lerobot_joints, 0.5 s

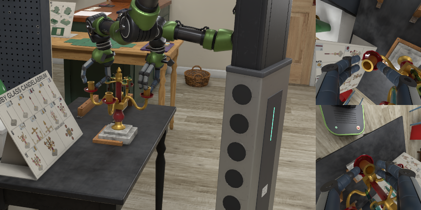R joints -20 -13 111 -14 -100 -73, 369 -85 968, 2 45 -89, -2 89 45, 36, tips 0 -27 146, 12 27 147, -12 26 147. L joints -26 26 63 15 -96 68, 584 -2 969, 30 27 -92, -69 -60 -40, 37, tips 0 28 146, 12 -27 147, -12 -26 146. Torso joints 822. Base. Camera -648 1371 1491, 52 -79 -32, -83 -56 3
{"right_j1.pos": -19.5, "right_j2.pos": -12.9, "right_j3.pos": 110.8, "right_j4.pos": -13.5, "right_j5.pos": -100.5, "right_j6.pos": -73.1, "right_grip.pos": 29, "right_thumb_x.pos": 0.0, "right_thumb_y.pos": -27.2, "right_thumb_z.pos": 145.8, "right_index_x.pos": 11.5, "right_index_y.pos": 26.6, "right_index_z.pos": 146.8, "right_middle_x.pos": -11.5, "right_middle_y.pos": 26.1, "right_middle_z.pos": 146.6, "left_j1.pos": -26.4, "left_j2.pos": 26.2, "left_j3.pos": 63.2, "left_j4.pos": 14.7, "left_j5.pos": -96.0, "left_j6.pos": 68.1, "left_grip.pos": 29, "left_thumb_x.pos": 0.0, "left_thumb_y.pos": 27.7, "left_thumb_z.pos": 145.7, "left_index_x.pos": 11.5, "left_index_y.pos": -26.5, "left_index_z.pos": 146.9, "left_middle_x.pos": -11.5, "left_middle_y.pos": -26.4, "left_middle_z.pos": 146.3, "t1.pos": 822.1, "forward.pos": 0.0, "left.pos": 0.0, "turn_left.pos": 0.0}

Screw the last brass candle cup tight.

{"right_j1.pos": -19.8, "right_j2.pos": -10.0, "right_j3.pos": 108.5, "right_j4.pos": -14.4, "right_j5.pos": -92.7, "right_j6.pos": -105.0, "right_grip.pos": 29, "right_thumb_x.pos": 0.0, "right_thumb_y.pos": -27.1, "right_thumb_z.pos": 145.8, "right_index_x.pos": 11.5, "right_index_y.pos": 26.7, "right_index_z.pos": 146.7, "right_middle_x.pos": -11.5, "right_middle_y.pos": 26.2, "right_middle_z.pos": 146.6, "left_j1.pos": -26.7, "left_j2.pos": 29.8, "left_j3.pos": 57.3, "left_j4.pos": 15.9, "left_j5.pos": -85.5, "left_j6.pos": 100.0, "left_grip.pos": 29, "left_thumb_x.pos": 0.0, "left_thumb_y.pos": 27.7, "left_thumb_z.pos": 145.8, "left_index_x.pos": 11.5, "left_index_y.pos": -26.6, "left_index_z.pos": 146.9, "left_middle_x.pos": -11.5, "left_middle_y.pos": -25.8, "left_middle_z.pos": 146.2, "t1.pos": 822.1, "forward.pos": -0.1, "left.pos": 0.1, "turn_left.pos": 0.0}
